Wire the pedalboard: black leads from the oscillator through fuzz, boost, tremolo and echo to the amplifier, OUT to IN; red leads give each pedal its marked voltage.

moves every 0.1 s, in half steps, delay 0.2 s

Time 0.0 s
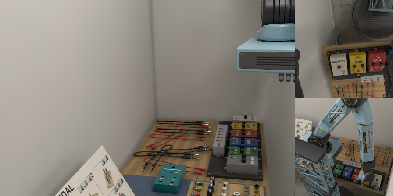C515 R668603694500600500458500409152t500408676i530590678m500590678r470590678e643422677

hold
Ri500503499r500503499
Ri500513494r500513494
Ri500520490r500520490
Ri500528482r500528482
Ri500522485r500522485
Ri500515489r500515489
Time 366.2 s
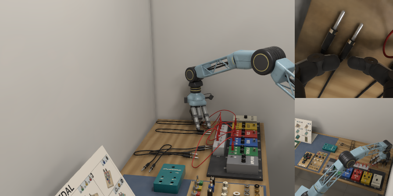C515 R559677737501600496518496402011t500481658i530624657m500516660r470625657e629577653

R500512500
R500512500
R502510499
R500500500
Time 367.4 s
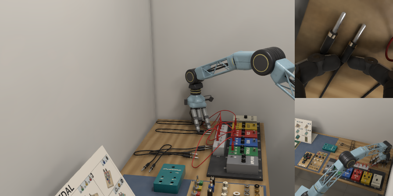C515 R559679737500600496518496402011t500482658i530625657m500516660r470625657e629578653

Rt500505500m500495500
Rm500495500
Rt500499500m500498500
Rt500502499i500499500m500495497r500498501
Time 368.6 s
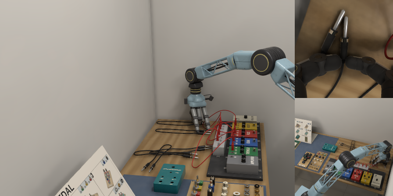C515 R559678737500600496518496402005t500484658i530612667m500512660r470613667e629578653

R500474500i500494504r500494504
R500466500
R500476500
hold
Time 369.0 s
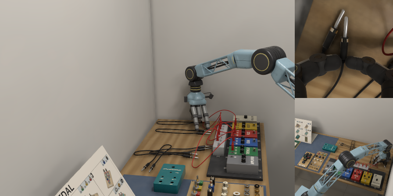C515 R559674737500600496518496402005t500484658i530603672m500512660r470604672e629577653

R500500500
hold
R500500500
R500516500
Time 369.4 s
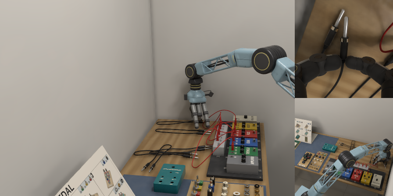C515 R559672737500600496518496402005t500484658i530602673m500512660r470602673e630576653

R500528500
R500526500
R500518500i500500499r500501499
R500512500t500502499i500506496m500497498r500503498
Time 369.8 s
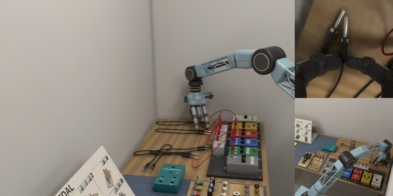C515 R559676737500600496518496402005t500484658i530602673m500512660r470602673e629577653

Rt500501499i500509495m500500499r500513491
R503504501t500499500i500514491m500502500r500513491
R504502500
Rt500499500i500514489m500502500r500512491
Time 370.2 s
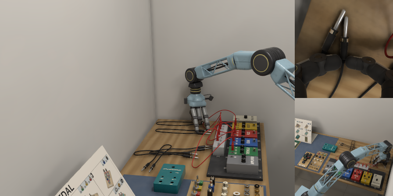C515 R559678738500600496518496402005t500484658i530609669m500513660r470610668e629578654

Ri500510492m500501500
hold
Rt500504500m500496500
Rt500505500m500495500
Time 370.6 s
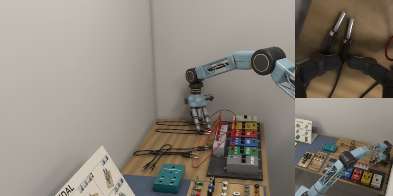C515 R560678738500600496518496402008t500483658i530624658m500514660r470624658e629578654

Rt500505500m500495500
Rt500502499i500499500m500497498
Rt500504497i500496503m500492496r500497502
Rt500507495i500493506m500489493r500493506
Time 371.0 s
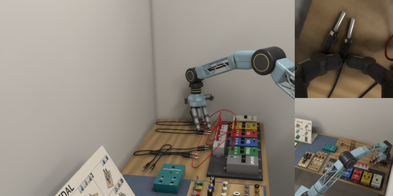C515 R560678738500600496518496402005t500485659i530625657m500513662r470625657e629577654

Ri500492506m500488494r500492506
Ri500492506r500492506
Ri500492506r500492506
Ri500492505r500492505
